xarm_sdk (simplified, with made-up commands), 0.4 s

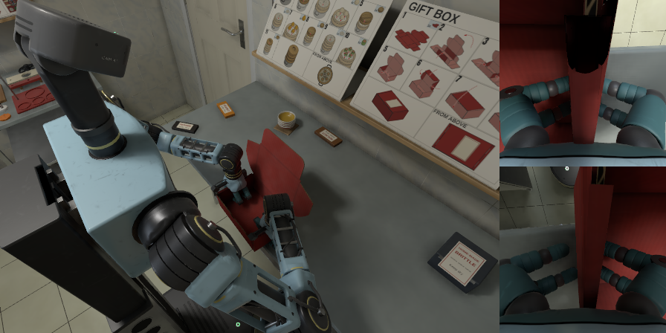R 344 -112 809, 0 12 -99, 5 99 12, 32, tips 19 -22 108, 19 26 112, -19 25 111, -19 -13 108. L 356 103 800, 0 -1 -100, 5 100 -1, 15, tips 19 15 109, 19 -15 109, -19 -16 109, -19 16 109. Base. Camera 45 -478 1703, 36 56 -75, 80 -60 -6
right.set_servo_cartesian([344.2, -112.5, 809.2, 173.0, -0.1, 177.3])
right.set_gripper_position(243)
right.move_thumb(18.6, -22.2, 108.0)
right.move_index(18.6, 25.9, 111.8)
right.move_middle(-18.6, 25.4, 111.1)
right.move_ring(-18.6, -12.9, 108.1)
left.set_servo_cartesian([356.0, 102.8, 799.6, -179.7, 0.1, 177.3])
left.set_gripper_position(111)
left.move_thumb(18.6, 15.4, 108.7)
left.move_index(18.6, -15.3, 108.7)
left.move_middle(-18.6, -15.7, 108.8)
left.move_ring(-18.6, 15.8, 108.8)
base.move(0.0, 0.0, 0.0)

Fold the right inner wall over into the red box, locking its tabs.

right.set_servo_cartesian([344.6, -113.3, 809.8, 171.9, -0.1, 177.3])
right.set_gripper_position(46)
right.move_thumb(18.6, -13.0, 102.4)
right.move_index(18.6, 8.0, 102.1)
right.move_middle(-18.6, 7.8, 101.4)
right.move_ring(-18.6, 0.9, 97.1)
left.set_servo_cartesian([355.1, 103.2, 791.9, -180.0, 0.0, 177.3])
left.set_gripper_position(113)
left.move_thumb(18.6, 15.4, 108.6)
left.move_index(18.6, -15.1, 108.7)
left.move_middle(-18.6, -15.2, 108.4)
left.move_ring(-18.6, 16.0, 108.3)
base.move(0.1, -0.2, 0.0)
